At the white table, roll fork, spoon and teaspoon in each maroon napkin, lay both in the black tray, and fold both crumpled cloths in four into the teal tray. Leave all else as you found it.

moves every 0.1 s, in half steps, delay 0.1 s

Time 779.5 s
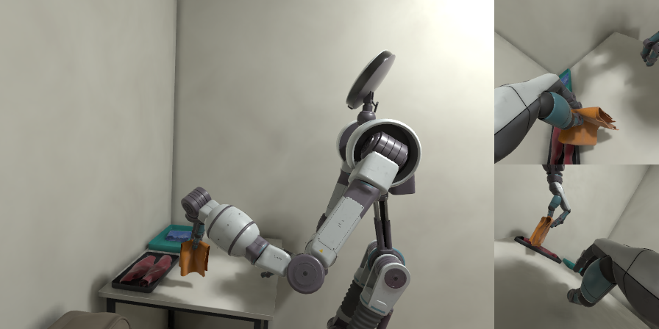C508 R523658592435570531438428531044t521526654i530590655m506590655e616635675 L454626578482598510501510401000t523452655i534435656m506437655e551617501

L488494581e474498556
L489494583e474496556
L489496586e477496559
L489496586
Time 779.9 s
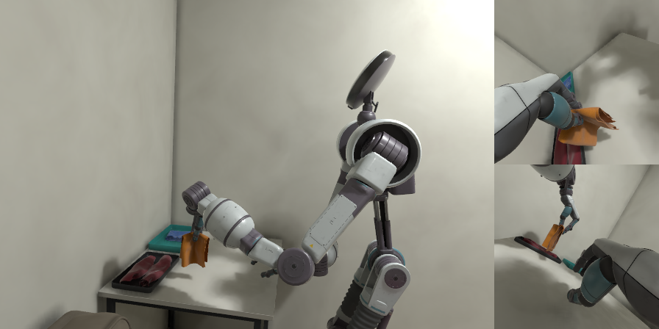C508 R523658592435570531437428531044t521526654i530590655m506590655e616635675 L452624595482598510501510401000t523452655i534435656m506437655e546616513

L490496587
L490498587e475486550
L492498586e468476533
L492498583e464472523
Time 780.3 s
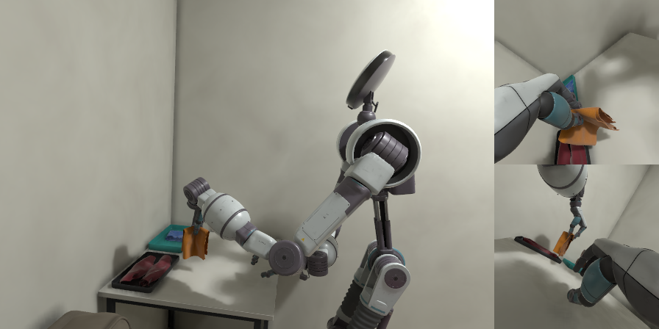C508 R523658592435570531438428531044t521526654i530590655m506590655e616635675 L449624616482598510501510400000t523452655i534435656m506437655e540613523

L496500582e463470518
L499502582e466470521
L498498581e463464518
L499498582e459458517
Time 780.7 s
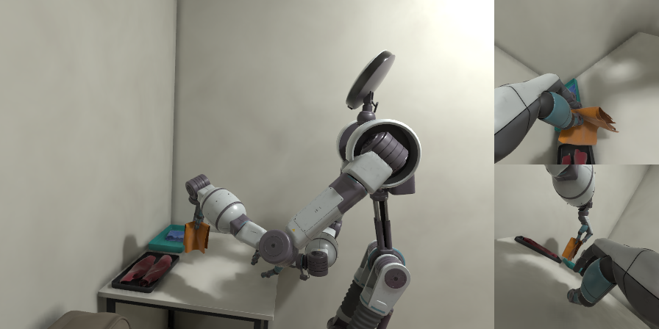C508 R523658592435570531438428531044t521526654i530590655m506590655e616635675 L449624631482598510500510400000t523452655i534435656m506437655e532606527

L501502578e465464524
L500500574
L502500567
L503500556
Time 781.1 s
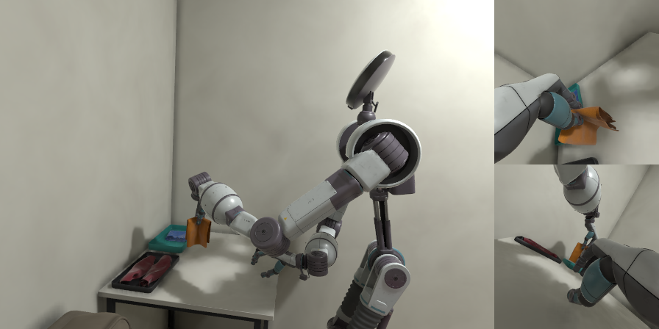C508 R523658592435570531438428531044t521526654i530590655m506590655e616635675 L449624649483598510500510401000t523452655i534435656m506437655e526600535

L502500540
L500498521
hold
hold
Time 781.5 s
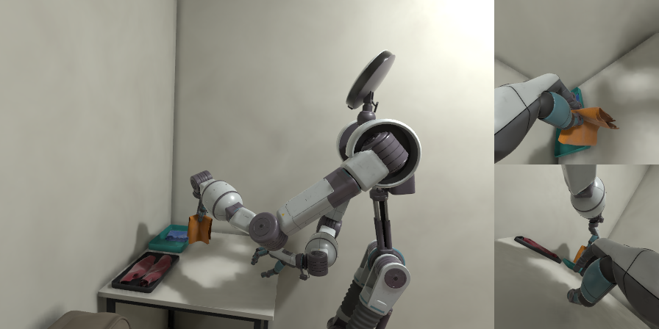C508 R523658592435570531437428531044t521526654i530590655m506590655e616635675 L449624654482598510500510401000t523452655i534435656m506437655e526599540

L502500499
hold
hold
hold
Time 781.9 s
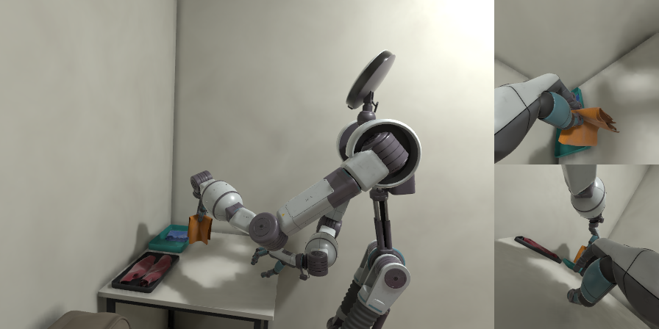C508 R523658592435570531437428531044t521526654i530590655m506590655e616635675 L449624654482598510500511401000t523452655i534435656m506437655e526599539

B505500500
B517500500
B533500499
L488508502499500498500 B547500499
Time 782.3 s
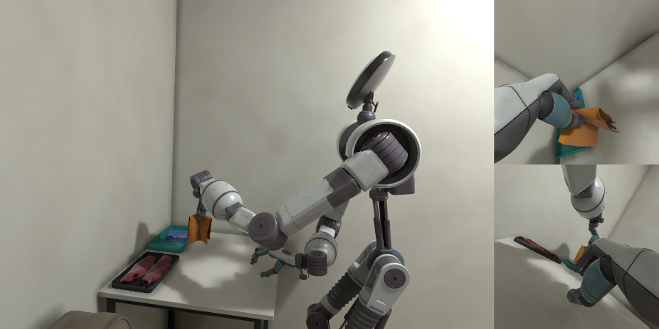C508 R520657592435569531438428530044t521526654i530590655m506590655e610635676 L447622655481598511500511401000t523452655i534435656m506437655e520599540

B557500499
B561500499
L500500500 B560500499
B553500499
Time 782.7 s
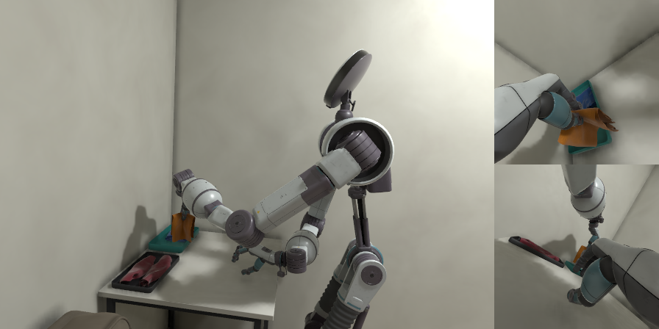C508 R495658597436570531437428531044t521526654i530590655m506590655e586635680 L421624660482598510500510401000t523452655i534435656m506437655e496599545

B542500499
B528500500
B513500500
hold
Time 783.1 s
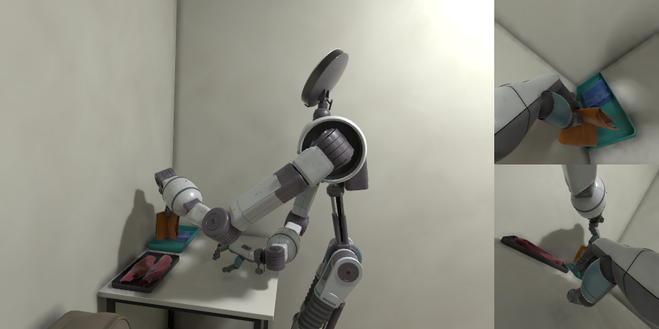C508 R479658600436570531437429531044t521526654i530590655m506590655e573635682 L405625663483598510500510401000t523452655i534435656m506437655e482599547

hold
hold
hold
hold
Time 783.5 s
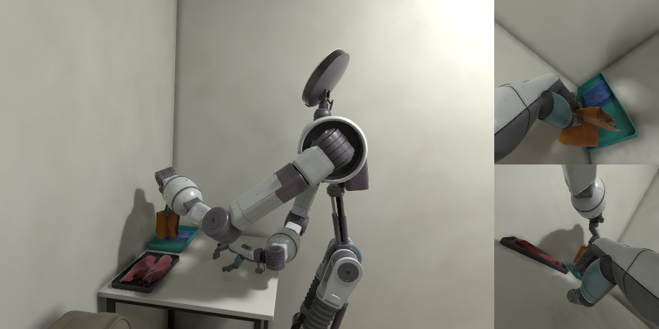C508 R481658599435569531438428531044t521526654i530590655m506590655e574635682 L407623662482598510500510401000t523452655i534435656m506437655e483599547

hold
hold
hold
hold
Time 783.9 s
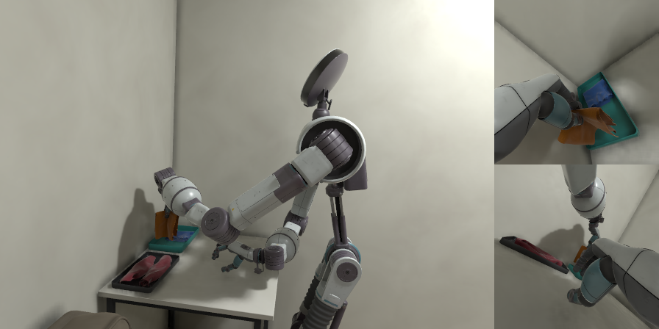C508 R480658600435570531438428531044t521526654i530590655m506590655e574635682 L407624662482598510500510401000t523452655i534435656m506437655e483599547

hold
hold
hold
hold
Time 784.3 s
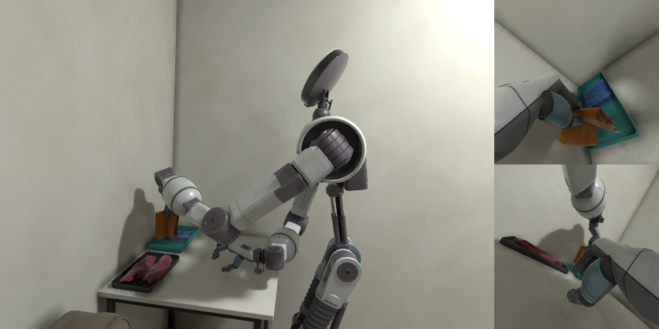C508 R480658600436570531438428531044t521526654i530590655m506590655e574635682 L406624663482598510500510401000t523452655i534435656m506437655e483599547

hold
hold
hold
hold
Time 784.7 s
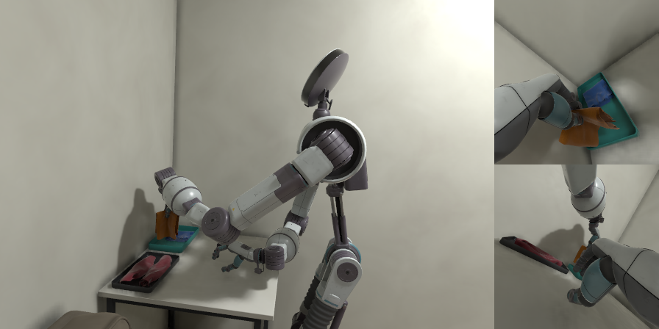C508 R480658600435570531438428531044t521526654i530590655m506590655e574635682 L407624663482598510500510401000t523452655i534435656m506437655e483599547

hold
hold
hold
hold
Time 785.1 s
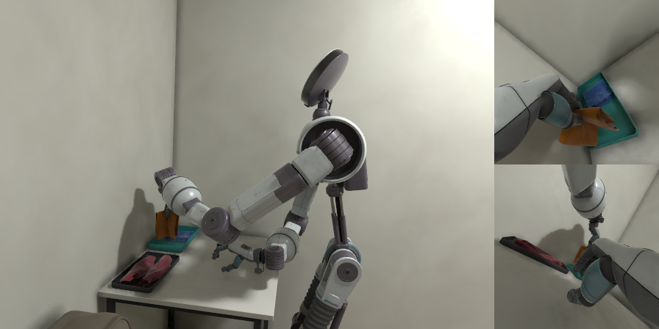C508 R480658600435570531438428531044t521526654i530590655m506590655e574635682 L407624663482598510500510401000t523452655i534435656m506437655e483599547

hold
hold
hold
hold
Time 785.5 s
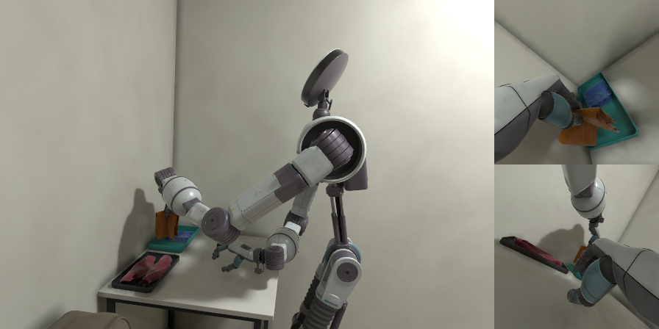C508 R480658600435570531438428531044t521526654i530590655m506590655e574635682 L407624663482598510500510401000t523452655i534435656m506437655e483599547

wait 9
L500502500
L501514502
L501528502
L503542503
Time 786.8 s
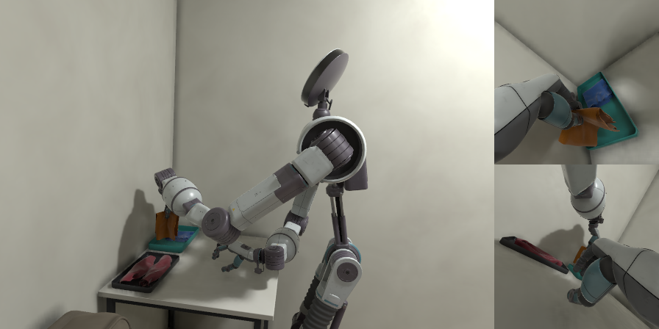C508 R480658599436570531438428531044t521526654i530590655m506590655e574635682 L407627663482598510500510401000t523452655i534435656m506437655e484600548

L503548503500498500500
L501550504496498501500
L501546504493500501500
L501536507491500502500
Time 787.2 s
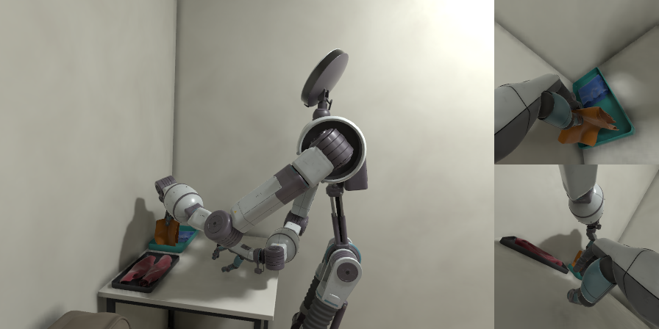C508 R480658599435570532438428531044t521526654i530590655m506590655e574635682 L407637664482598507501507400000t523452655i534435656m506437655e485602549

L503532510491500502500
L504526517491500502500
L504522526491500502500
L503520529491500502500
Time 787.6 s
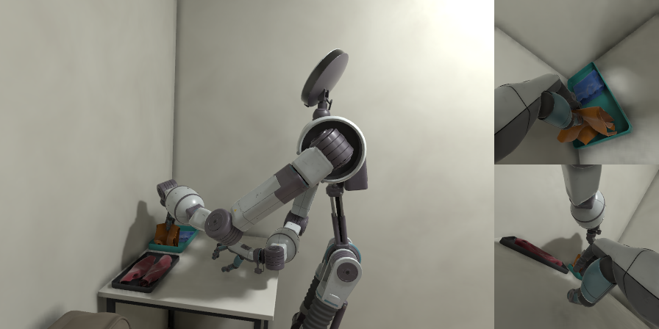C508 R480658599435570532438428531044t521526654i530590655m506590655e574635682 L407642667481598501501501400000t522452655i534435656m506437655e485601553

L505522527490500501500
L505520527491500502500
L504520526491500502500
L505520527493500501500
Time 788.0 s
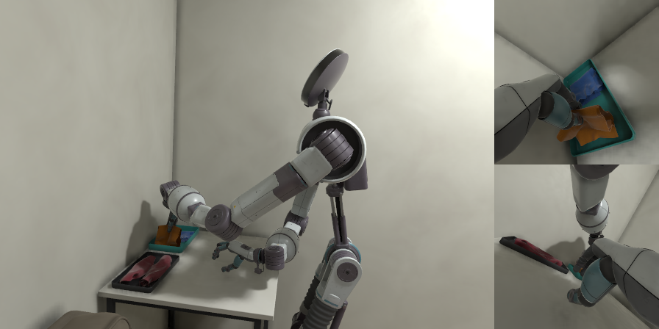C508 R480658599435570532438428531044t521526654i530590655m506590655e574635682 L408647672480598495501495400000t522452655i534435656m506437655e485599560

L502518524496500501500
L504516520496500501500
L503512513496500501500e492488509
L501506507
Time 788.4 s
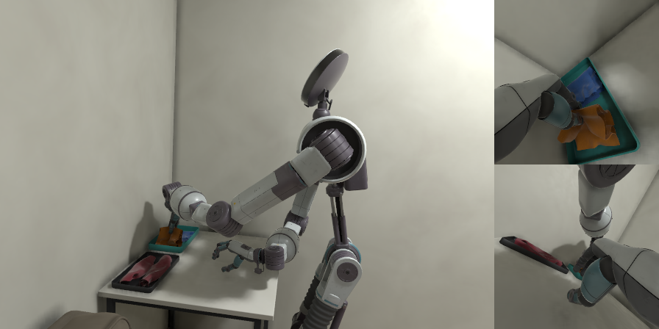C508 R480658600436570532438428531044t521526654i530590655m506590655e574635682 L409650676480598491501491400000t522452655i534435656m506437655e484597565

L498500501
hold
hold
hold
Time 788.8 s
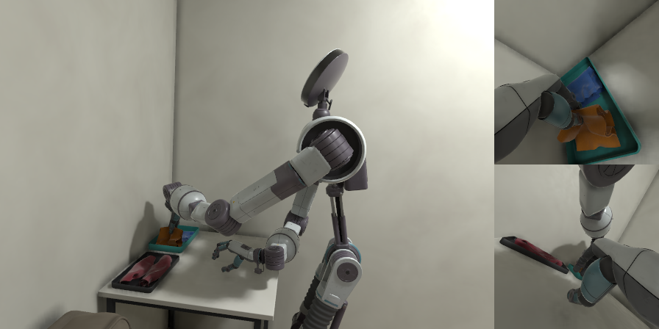C508 R480658599435570531438428531044t521526654i530590655m506590655e574635682 L409650676480598491501491400000t522452655i534435656m506437655e484597565

hold
L501506510499500498500e495490510
L500512518496500498500e490478522
L501516528495500497500e484466534
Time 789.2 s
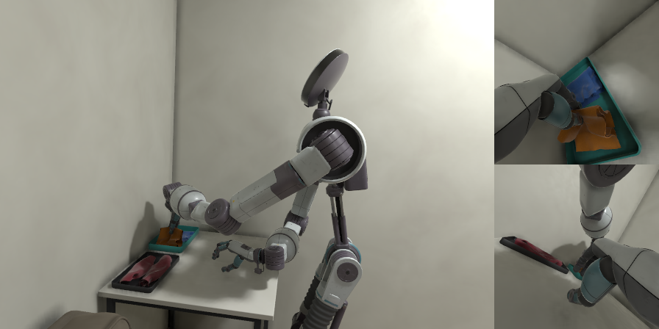C508 R480658599435570532438428531044t521526654i530590655m506590655e574635682 L409652678480598490501490401000t522452655i534435656m506437655e483595567

L499518533493500495500e483458541
L499520530492500494500e482456544
L499518527493500495500e485458544
L499516524496500495500e492464543
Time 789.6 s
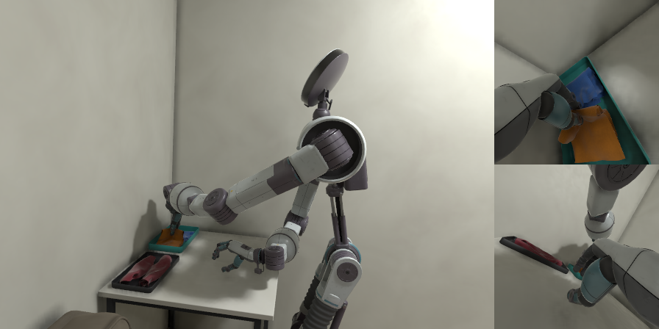C508 R480658600435570532438428531044t521526654i530590655m506590655e574635682 L409656685485598484500484401000t522452655i534435656m506437655e480586576

L499512524496500495500e498468544
L500514518496502495500e501474541
L500512516496502495500e501478536
L499506511497500497500e499478527
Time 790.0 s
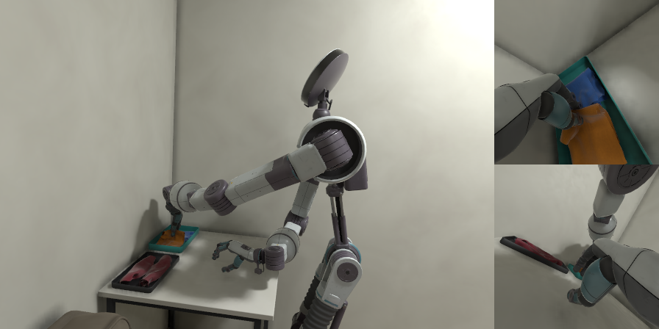C508 R480658600435570532438428531044t521526654i530590655m506590655e574635682 L409659688487598482499482402000t522452655i534435656m506437655e479580585

L501504507e500482518
L500502503e499490508
Le501496504
hold
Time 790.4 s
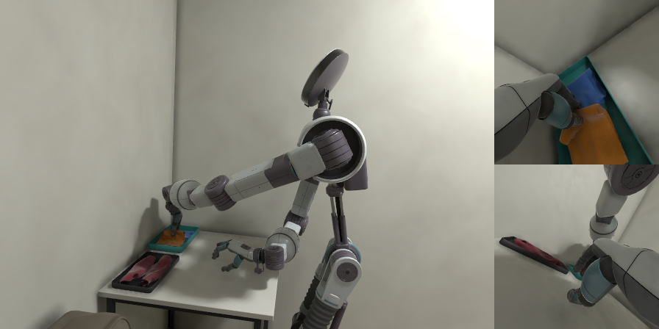C508 R480658599436570532438428531044t521526654i530590655m506590655e574634682 L409659689488598482499481402000t522452655i534435656m506437655e480577587

hold
hold
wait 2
L498490491
L497482481504500502500e480506454
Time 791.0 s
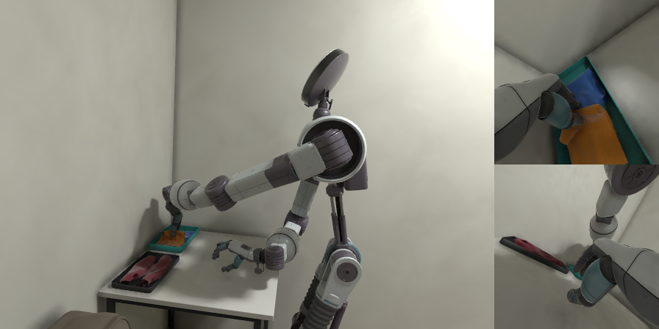C508 R480658600435570531438428531044t521526654i530590655m506590655e574634682 L409659689488598482499481402000t522452655i534435656m506437655e479578586

L498474470507500502500e470506428
L499470462507500502500e474514420
L498462457507500502500e481516419
L496460456508498503500
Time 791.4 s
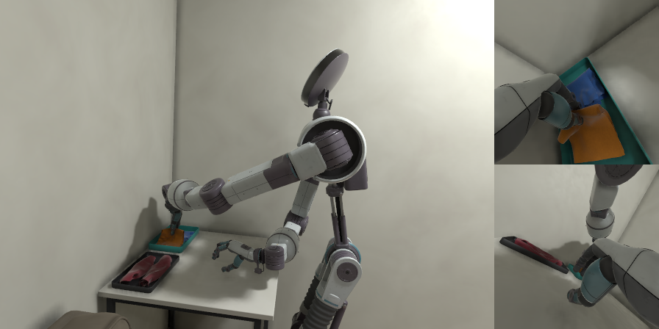C508 R480658599436570531438428531044t521526654i530590655m506590655e574635682 L409653683486598486499485401000t522452655i534435656m506437655e474580570

L495454454510498502500
L495456451510500502500
L497460450510500502500
L497462453507500502500
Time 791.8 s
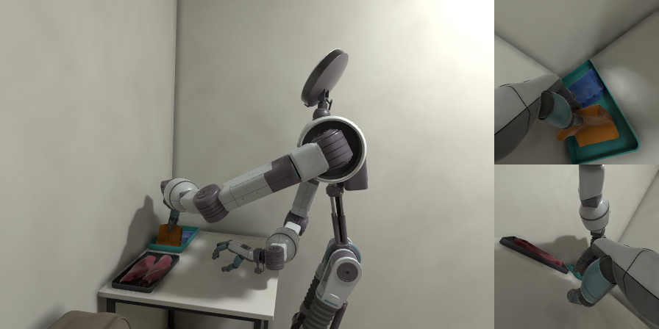C508 R480658600436570531438428531044t521526654i530590655m506590655e574635682 L408644674483598492500492400000t522452655i534435656m506437655e472582553

L498466457507500502500
L500470463505500503500
L500480466504500502500
L500488469503500500500
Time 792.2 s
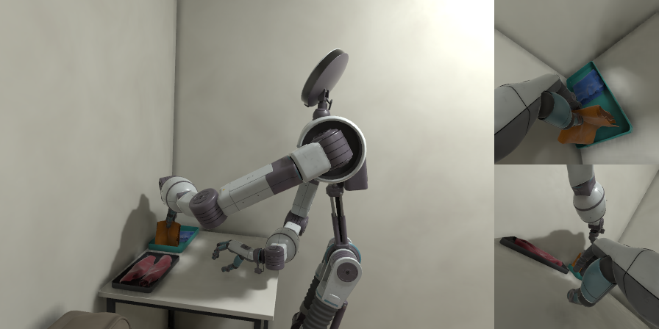C508 R480658600435570531438428531044t521526654i530590655m506590655e574635682 L408637665481598497501497400000t522452655i534435656m506437655e471583542

L499496474
L500502479500500500500
L500502484
L499504490
